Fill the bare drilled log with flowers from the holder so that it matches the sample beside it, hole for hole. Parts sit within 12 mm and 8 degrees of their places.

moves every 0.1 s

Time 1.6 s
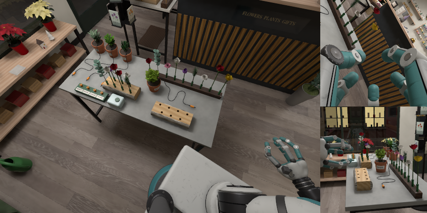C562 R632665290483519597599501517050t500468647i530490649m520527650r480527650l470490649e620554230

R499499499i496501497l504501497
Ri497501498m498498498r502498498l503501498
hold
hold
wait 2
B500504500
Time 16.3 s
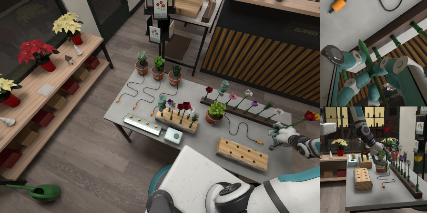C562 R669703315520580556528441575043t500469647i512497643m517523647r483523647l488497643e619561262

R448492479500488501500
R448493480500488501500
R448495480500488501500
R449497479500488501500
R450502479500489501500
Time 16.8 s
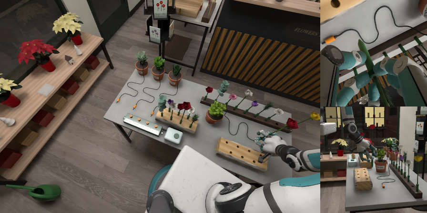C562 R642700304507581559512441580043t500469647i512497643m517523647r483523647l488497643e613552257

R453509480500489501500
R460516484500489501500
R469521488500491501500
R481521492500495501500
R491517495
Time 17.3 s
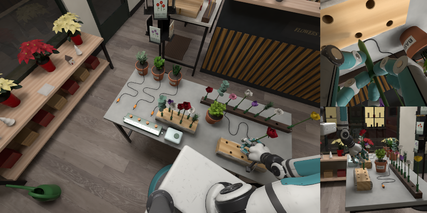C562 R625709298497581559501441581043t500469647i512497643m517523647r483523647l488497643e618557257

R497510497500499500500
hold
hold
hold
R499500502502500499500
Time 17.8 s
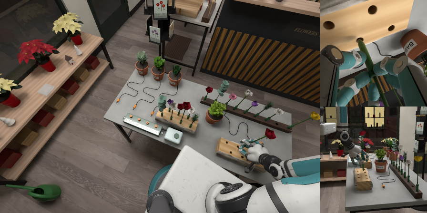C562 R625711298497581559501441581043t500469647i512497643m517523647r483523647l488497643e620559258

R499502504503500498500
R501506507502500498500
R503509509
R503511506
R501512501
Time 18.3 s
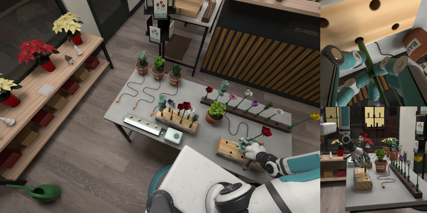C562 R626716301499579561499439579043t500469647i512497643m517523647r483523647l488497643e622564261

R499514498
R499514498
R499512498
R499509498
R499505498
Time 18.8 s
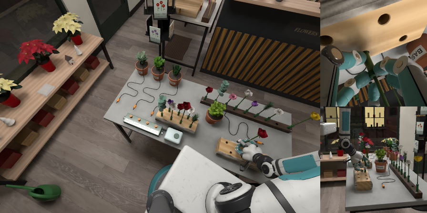C562 R625722301499579561499439579043t500469647i512497643m517523647r483523647l488497643e627571262

hold
hold
hold
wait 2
Rt500503500i518493504l482493504
Ri521491504l479492504
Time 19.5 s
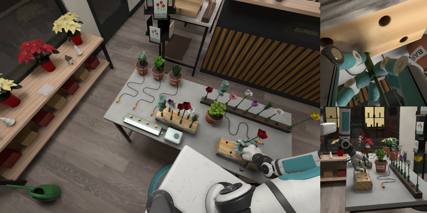C562 R625723301499579561499439579042t500470647i513497643m517523647r483523647l487497643e627571262

Ri523491504l477491504
R500499499i508497502l492497502
R500495495i499501500l501500500
R500490490i495502500l505502500
R499484484l504502499
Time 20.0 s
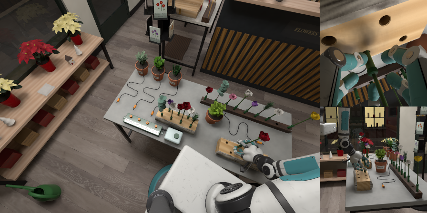C562 R626721299499579561499439579041t500472647i529490647m517523647r483523647l471490647e627569260

R500479477
R505477474500501500500
R512479474499503500500l501500500
R524483483498505500500
R537488498497508500500
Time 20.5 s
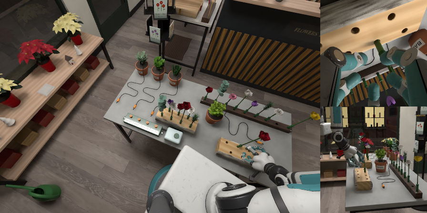C562 R631710287502580560503440580041t500472647i527491647m517523647r483523647l473491647e623559248

R543495515497509500500
R541502529498509500500
R535506539499508500500
R529509545499506500500
R525510547500505499500
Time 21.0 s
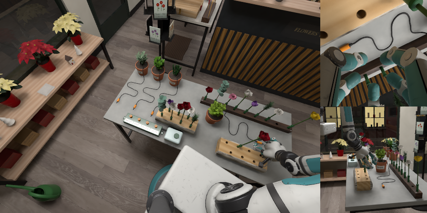C562 R652712303509582556515443581041t500472647i527491647m517523647r483523647l473491647e622562258

R523510547502505499500
R521510547503505499500
R520511548505505499500
R519511547506504498500
R518510544507503497500
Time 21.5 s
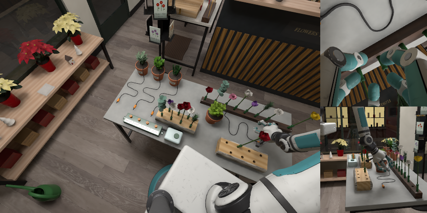C562 R664718329516578560521438576041t500472647i527491647m517523647r483523647l473491647e623574272

R515508538508503497500
R512506531507503498500
R510507525505502498500
R507509523
R506510522
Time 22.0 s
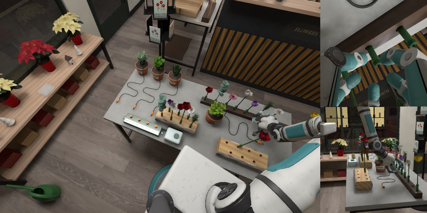C562 R671723347520572567521430568041t500472647i527491647m517523647r483523647l473491647e624585280

R507511522
R506511519
R505508516
R503505511
hold
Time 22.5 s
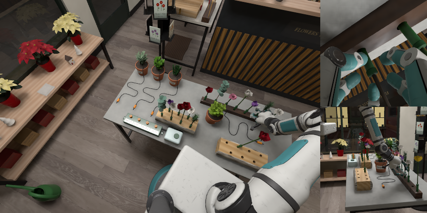C562 R674728356521572567521430568041t500472647i527491647m517523647r483523647l473491647e623593285

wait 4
R500499499
hold
hold
hold
Ri494502501l506502501
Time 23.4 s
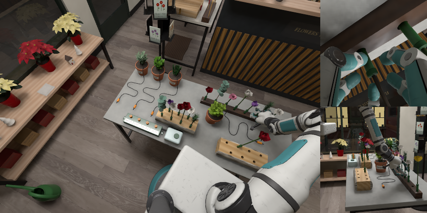C562 R674728357521572567521430568041t500472647i527491647m517523647r483523647l473491647e623593285

Ri490503497l510503497
Ri489504497l510503497
Ri488504495l512504495
Ri489504496l510503496
Ri490503495l510503496
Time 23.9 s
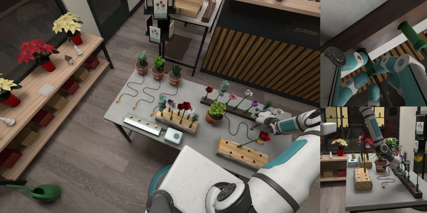C562 R674728357521572567521430568041t500472647i514496644m517523647r483523647l486496643e623593285

R500499499i489503495l510503496
Ri489503494l510503495
hold
Rl510501494
Ri490501494
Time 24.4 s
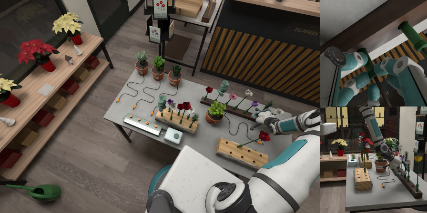C562 R674728357521572567521430568041t500472647i512498643m517523647r483523647l487498644e623593285

hold
R499498499
R499490499
R499481499
R499472499
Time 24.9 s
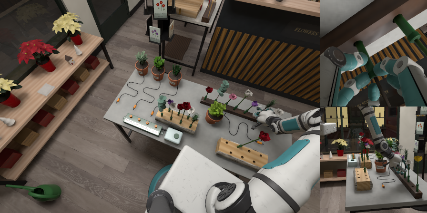C562 R674723356521572567521430568041t500472647i512498643m517523647r483523647l487498643e623590284

R497467497500502500500
R492461494501507500500
R486458491501512500500
R481458489500515501500
R477462489500515501500
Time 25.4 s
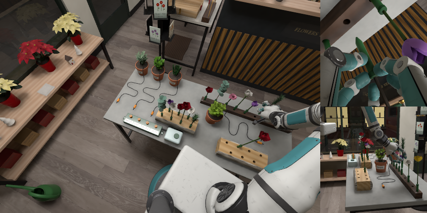C562 R668702352532571562534430563041t500472647i511498643m517523647r483523647l487498643e613570282

R475470488500514500500
R473477487500514500500
R470483486500514500500
R467487485500513500500
R464491482500514501500
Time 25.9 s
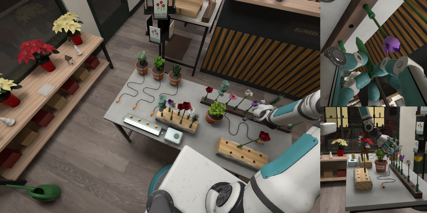C562 R652692345547571552548430552041t500472647i511498643m517523647r483523647l487498643e599555281

R462495479501516501500
R458500475501518500500
R455503472500519500500
R454505469500519500500
R456506466500519500500
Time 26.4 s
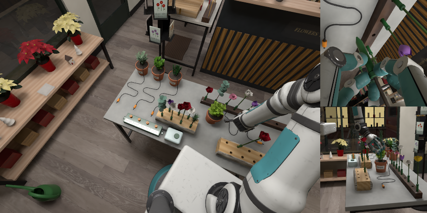C562 R629693330561571535563430533041t500472647i511498643m517523647r483523647l487498643e583550286

R458508465500520500500
R460510465501520501500
R464515466501520501500
R469520467500519500500
R476524472500517500500
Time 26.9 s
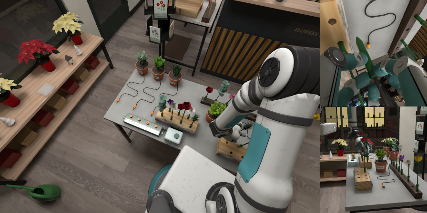C562 R610701312569571512571430509041t500472647i511498642m517523647r483523647l487497643e567554295

R483526478500514500500
R490524486500510500500
R494519492500505501500
R498511496500502501500
hold
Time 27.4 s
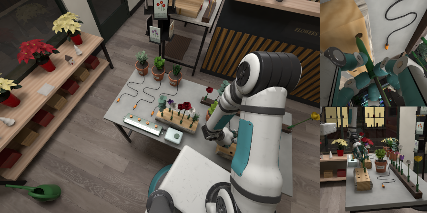C562 R606711307570571503571430500041t500472647i511498642m517523647r483523647l487497643e562565304

hold
hold
R501500500501500499500
R503502501501500497500
R508505498
R512509495
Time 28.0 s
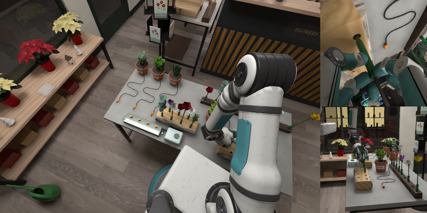C562 R608712307572569504569428499041t500472647i511498642m517523647r483523647l487497643e563567306

R509512496
R503513498
R499513499
R499514499
R499512499
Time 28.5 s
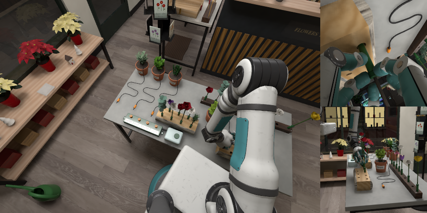C562 R609720306572569504569428499041t500472647i511498642m517523647r483523647l487497643e565575310

R499509499
R499505499
hold
hold
hold
Ri495500497l505500497
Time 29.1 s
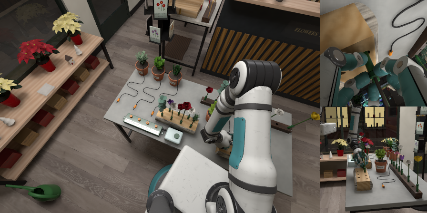C562 R609723307572569504569428499041t500472647i511498642m517523647r483523647l487497643e565578312

Ri499500500l501500500
Rt500499500i501500500l499500500
R498498499m501501500r499501500
R492495498t500498500i501499500m501502500r499502500l499500500
R485491498t500498500i501499500m502502500r498502500l499499500
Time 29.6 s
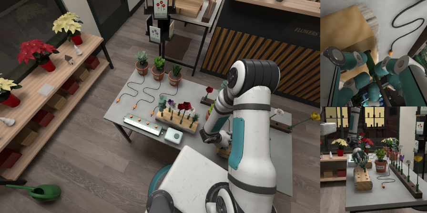C562 R606721306572569504570428499043t500471647i513498643m517524647r483524647l486497644e563577311

R474485498t500499500i504498501m501501500r499501500l496498501
R465481498500499501500t500501500i510496502m500499500r500499500l491496502
R458478496500497503500i511495503m499498500r501498500l490496502
R456474496499495505500i510496503l491496502
R461467501499494507500i506497502
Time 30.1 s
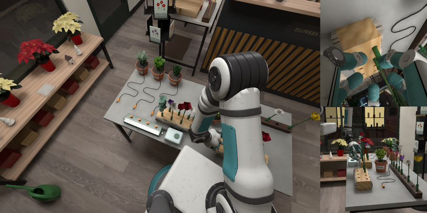C562 R586710306568573507573432504042t500471647i524493646m517523647r483523647l476493646e545565304

R469459508499495507500m499499500r501499500
R479454516499497506500
R489453522499498504500i501499500
R503457526499494503500
R517463529499490502500
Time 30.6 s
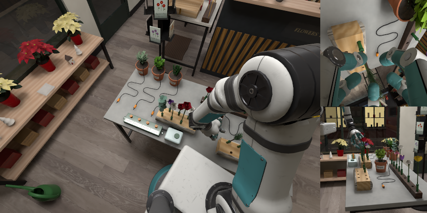C562 R580687317560579512578438512041t500471647i526491646m516523647r484523647l474492646e547542281

R531471530499486501500i501500500
R540479530500483499500
R544487527500482499500
R543494524500482499500
R541503520501483499500
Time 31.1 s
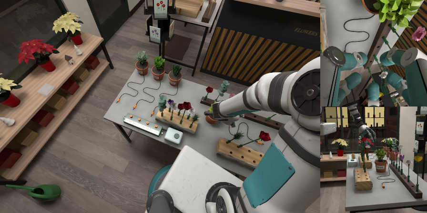C562 R600679333554579529570438536040t500471647i527491646m516523647r484523647l474492646e560537273

R538512515501485499500
R539519514500487500500
R540524515499488501500
R541528517499489501500
R540531518499489502500
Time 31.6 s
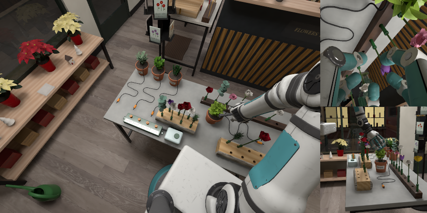C562 R622691342545580540561440552040t500471647i527491646m516523647r484523647l474492646e577545282

R536533518499487502500
R529535519499486501500
R521536519499484501500
R514536520499483501500
R509534518499484501500
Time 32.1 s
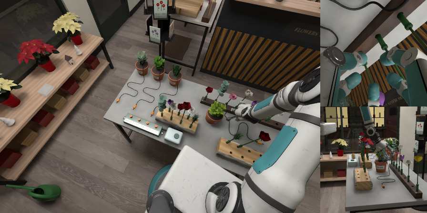C562 R634711354531582548545443569040t500471647i527491646m516523647r484523647l474492646e594562292

R506531516500485500500
R504524514500487500500
R504519512500490500500
R505514514
R507512517
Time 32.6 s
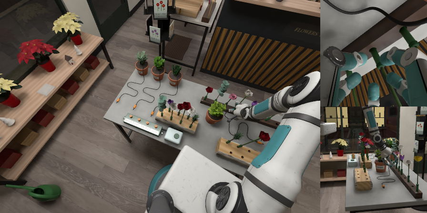C562 R636722362522582552533443576040t500471647i527491646m516523647r484523647l474492646e601575297

R508510520
R509510520
R508509517
R506507513
R504503507
